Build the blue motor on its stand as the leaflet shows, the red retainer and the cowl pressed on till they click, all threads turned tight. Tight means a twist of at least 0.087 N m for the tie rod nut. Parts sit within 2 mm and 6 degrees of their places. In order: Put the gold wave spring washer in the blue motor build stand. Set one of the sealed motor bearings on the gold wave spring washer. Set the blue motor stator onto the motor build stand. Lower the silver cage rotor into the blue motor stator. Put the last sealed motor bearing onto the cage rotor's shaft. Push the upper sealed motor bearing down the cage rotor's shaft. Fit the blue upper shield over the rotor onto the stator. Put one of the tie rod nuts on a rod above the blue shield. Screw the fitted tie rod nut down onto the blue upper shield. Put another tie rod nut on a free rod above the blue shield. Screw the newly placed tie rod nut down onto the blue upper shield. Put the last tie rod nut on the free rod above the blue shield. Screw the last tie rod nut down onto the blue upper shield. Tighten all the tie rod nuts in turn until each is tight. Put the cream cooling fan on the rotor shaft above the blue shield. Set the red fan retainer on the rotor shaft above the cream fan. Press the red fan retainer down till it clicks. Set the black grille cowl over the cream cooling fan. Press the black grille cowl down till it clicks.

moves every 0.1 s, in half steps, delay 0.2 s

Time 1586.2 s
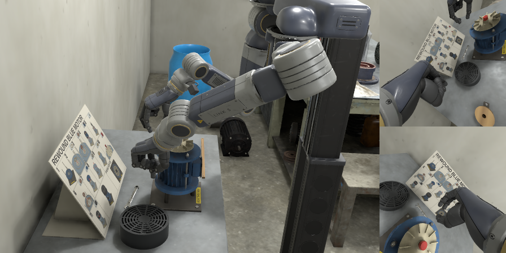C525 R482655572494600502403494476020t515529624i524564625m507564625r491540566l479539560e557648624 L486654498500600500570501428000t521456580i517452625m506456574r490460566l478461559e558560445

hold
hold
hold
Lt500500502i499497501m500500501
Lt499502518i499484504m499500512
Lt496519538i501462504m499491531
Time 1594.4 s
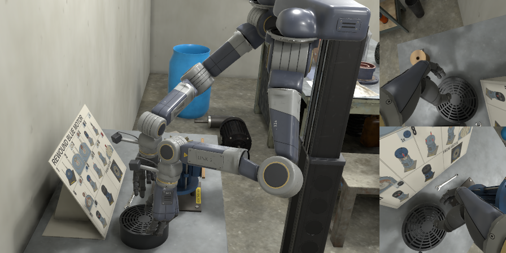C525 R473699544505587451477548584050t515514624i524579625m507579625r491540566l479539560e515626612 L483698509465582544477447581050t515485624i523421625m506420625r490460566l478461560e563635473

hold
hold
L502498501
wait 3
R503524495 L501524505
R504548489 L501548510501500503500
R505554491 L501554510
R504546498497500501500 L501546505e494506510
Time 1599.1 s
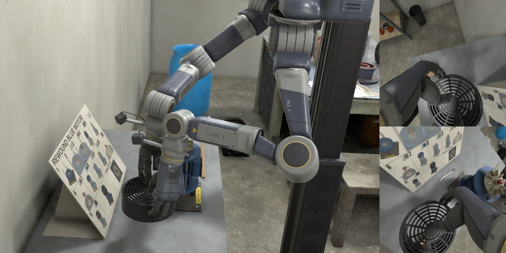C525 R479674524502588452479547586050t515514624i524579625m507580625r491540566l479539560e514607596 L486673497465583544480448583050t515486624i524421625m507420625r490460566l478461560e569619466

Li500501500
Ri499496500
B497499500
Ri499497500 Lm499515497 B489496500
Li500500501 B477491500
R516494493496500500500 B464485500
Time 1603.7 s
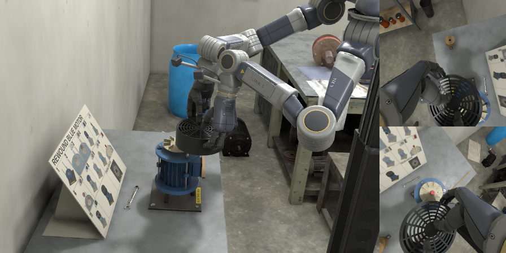C525 R512645574504589454477546586051t515514624i524579625m506580625r491540566l479539560e558599639 L520645547464583544477447581050t515486624i524421625m506420626r490460566l478461560e584612496

R458504552497496501500 L452502576507500504500e450484552
R466514541m500484496 L461512565
R482520519 L477518547505500503500
R496520502498498499500 L490520529506500501500
R505516491i500498499 L497516517
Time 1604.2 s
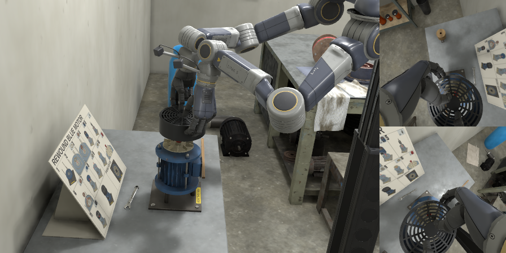C525 R499644591504589455476545586051t515514624i524580625m506580625r491540566l479539560e557596647 L507645564464582545476446581050t515486624i524421625m506420625r490460566l478461560e569607508

R508510486m499484496 L500508512
hold
Rm499483496
hold
Ri499498500
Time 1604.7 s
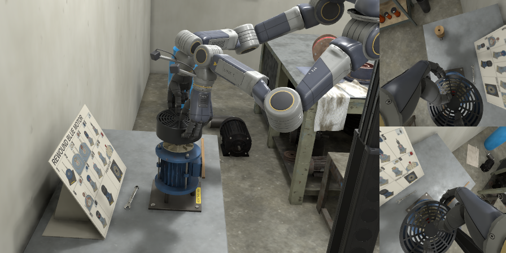C525 R497648592505590456476544587050t515514624i524579625m506580625r491540566l479539560e557597647 L505649565464582545476445580050t515486624i524421625m506420625r490460566l478461560e569608511

Ri499498501
hold
R508504486 L501502514
R507518488493498500500 L501512514501500503500
R507530488491496499500 L501522514
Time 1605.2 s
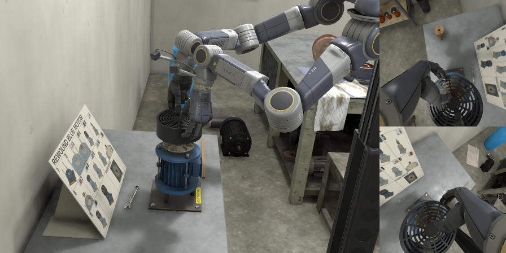C525 R497648593505590456476544587050t515514624i523579626m506580625r491540566l479539560e557597647 L505649566464582545476445580050t515486624i524421625m506420625r490460566l478461560e569608510

R507536488491496499500 L502528515501498503500
R507536488491498499500e505510499 L502530513501498503500m500518496
R510534487i500498500 L502528513
R510526487 L501524514e499502506
R508518486 L502518513503502502500
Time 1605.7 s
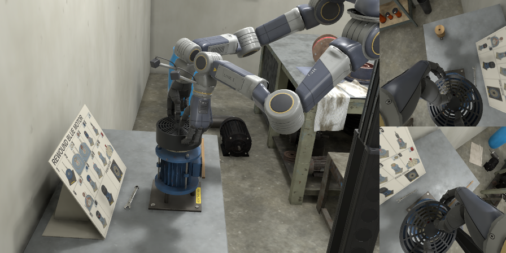C525 R497656592505588453475547585050t515514624i523579626m506580625r491540566l479539560e559600647 L506655565463583542475448581050t515486624i524421625m506421625r490460566l478461560e570610512

R508510486i500499499m500483496 L500508512
R508504486496498500500 Lm498518496
hold
Ri500499500
hold
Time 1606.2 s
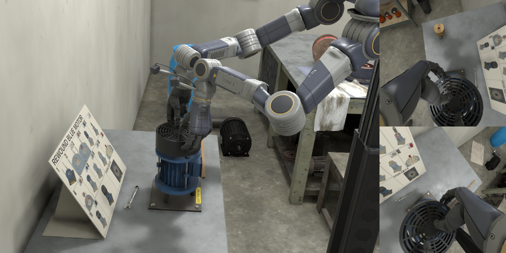C525 R497660592505588452475547584050t515514624i524579625m507580625r491540566l479539560e560602647 L506660565463583542475448582050t515486624i524421625m507420625r490460566l478461560e570611512

R510500487 L501498514
R510504487 L501502514503500502500
R509508489497498498500m499482496 L501506514
R507510488 L501508514504500500500
R508510486494498499500 L502508513
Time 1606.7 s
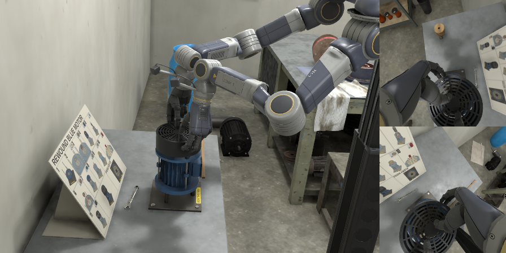C525 R497661592505588452475547584050t515514624i524579625m507580625r491540566l479539560e560602647 L506660566463583541475448582050t515486624i524421625m506420625r490460566l478461560e570611512

R510510487 L502506513
R510508487m498482496 L501506514
R508508486 L501508514
R508508486 L501508514
R511506486497498498500i500499501 Lm500517496
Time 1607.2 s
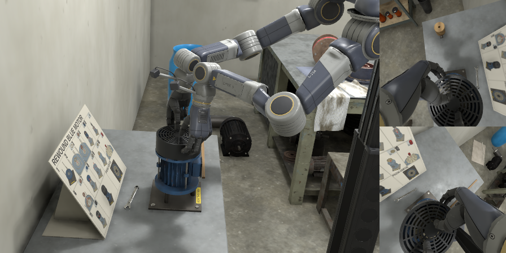C525 R497663593506587452475548584050t515514624i524579625m506580625r491540566l479539560e560603647 L506663566464584541474448582050t515486624i524421625m506421625r490460566l478461560e571612513

R511506486m500483497
Ri500501500
R502500501500500500500m500484497 L502500501500500500500
Lm499515497
Rm500488497 L500498504
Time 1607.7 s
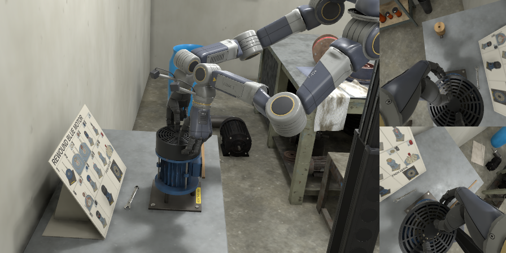C525 R497664593506588453474547584049t515514624i524579626m506577625r491540566l479539560e560603646 L506664565464584541474449582049t515486624i524421625m507423625r490460566l478461560e571612513

Rm500491498 Lm499509498
Rm500492498 Lm500508498
Rt499501500m500493498 Lm500507499
Rm500493498 Lm500506499
R504498498m500494498 L502498504m499505499
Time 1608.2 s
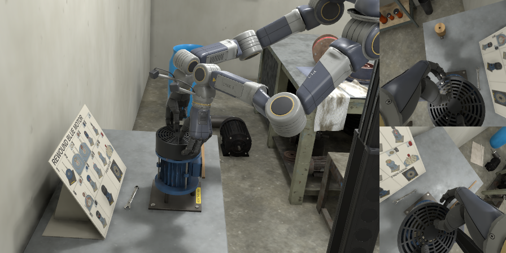C525 R496664594505588453474547585048t516514624i524580625m506574625r491540566l479539560e560603646 L506664565464584540473450582047t515486624i524421625m506426624r490460566l478461560e571612513

R503498502m500495498 L503500499m499504499
R501498505m500496499 L505502496m500503499
R502498508m500498499 L506500494m500502499
R502498508m499500500 L505500496m500499500
Rm500505501 L502498497m500495501
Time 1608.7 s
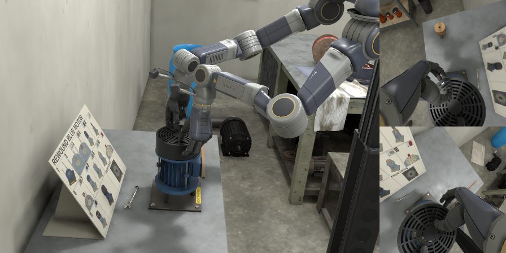C525 R496664594506588452474547584047t515514624i524580625m506573624r491540566l479539560e560603647 L506664564464584541474449582046t515486624i524421625m506427624r490460566l478461560e572613512

R502500504m500507501 Lm500493501
hold
Rm500504501
hold
hold
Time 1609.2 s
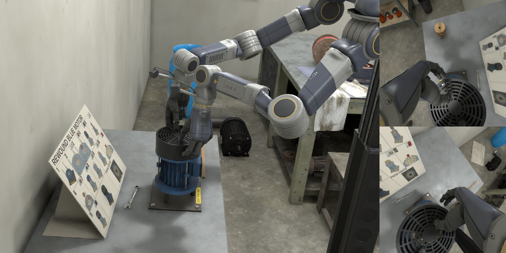C525 R496664595506588452474547584049t515515624i524580625m506578625r491540566l479539560e560603647 L506664563464584541474449582049t515486624i524421625m506422625r490460566l478461560e573613511

R504496500 L504500500
hold
R504498500
L503498499
hold
R502500501
R502504501 L502504501
R502506501 L502508501
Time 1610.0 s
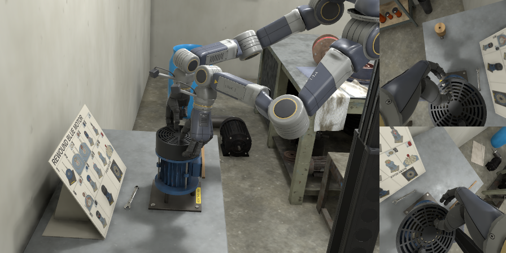C525 R496664595506588452474547584050t515515624i524580625m506580626r491540566l479539560e560603648 L507664563464584541474449582050t515486624i524421625m506421625r490460566l478461560e573613511

R504508500 L503508502
R504508500t501500500 L503508502
R504512500 L503510502
R503514499t500501500 L502512501t499499501
L501512503
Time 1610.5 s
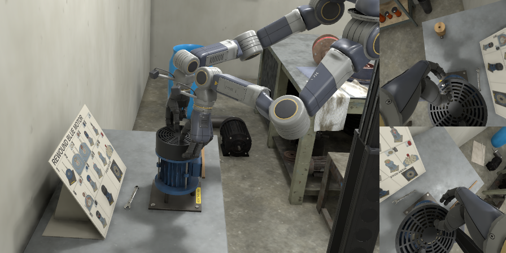C525 R496665595505588452474548584051t515513624i524580625m506580626r491540566l479539560e561603647 L507666563463583541474448582051t516487624i524421625m506421625r490460566l478461560e573613511

Rt500503500 Lt498497501
Lt498496500
Rt500504500 Lt498495500
R503506499 L502504504
R502492504 L503490499t498494500
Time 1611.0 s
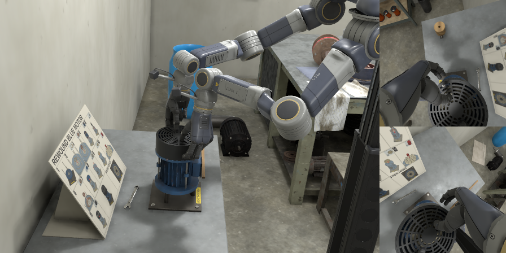C525 R496665595506587451474548584052t515512624i524580625m506580626r491540566l479539560e561603647 L507666563463583542474447581052t515489625i524421625m506421625r490460566l478461560e574614511

R500472512t500505500 L505470491
R496448523 L511448478e496482479
R494434534t500499500 L517436468t501501500e500480469
R490434543 L518436457t501502500e506482466
R490442548 L520442454t501503500e511486467
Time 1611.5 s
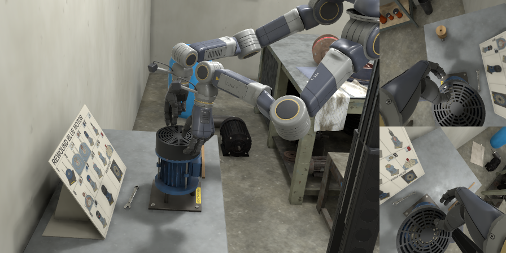C525 R495660598506588452474548584048t515516624i524580625m506580626r491540566l479539560e560602650 L507660560464584541474448582047t514483625i524421625m506421625r490460566l478461560e574612509

R489454542 L516454458
R490470532 L510470471
R495484516 L504484486
hold
hold
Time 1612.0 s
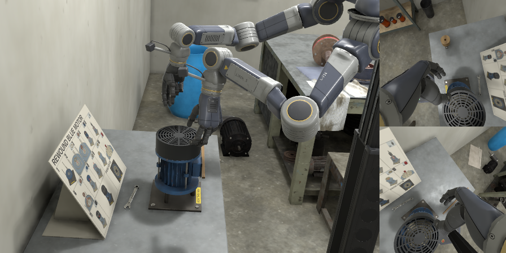C525 R492646608506588452474547584050t515515624i524580625m506580626r491540566l479539560e559597657 L511647549464584541474448582050t515486625i524421625m506421625r490460566l478461560e577609500

hold
hold
hold
hold
hold
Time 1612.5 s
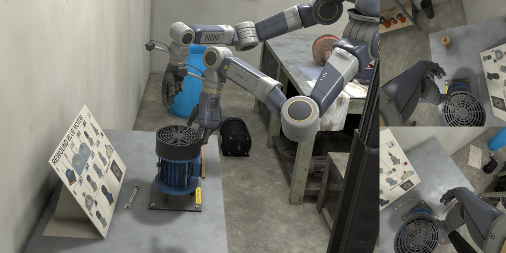C525 R491646609506588452474547584050t515515624i524580625m506580626r491540566l479539560e559597657 L511646549464584541474449582050t515486625i524421625m506421625r490460566l478461560e577609500

hold
hold
hold
hold
hold
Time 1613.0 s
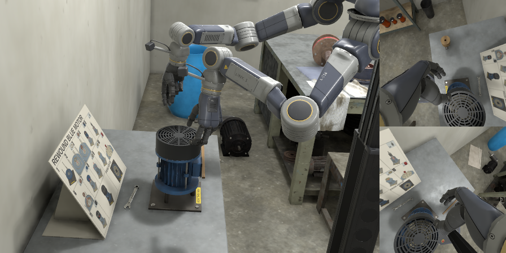C525 R491646609506588452474547584050t515515624i524580625m506580626r491540566l479539560e559597657 L511646549464584541474449582050t515486625i524421625m506421625r490460566l478461560e577609500

done
